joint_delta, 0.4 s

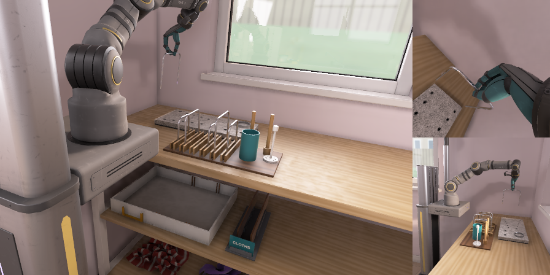R joints -17 47 -41 49 64 95 -102, 573 88 291, 7 -3 -100, 0 100 -3, 2, tips 13 31 104, 18 45 102, 3 46 101. Torso joints 586. Base. Camera -438 -476 388, 87 34 -37, 39 -92 6

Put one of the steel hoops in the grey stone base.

R479582494517500410451498t500505499i500497499m500498499
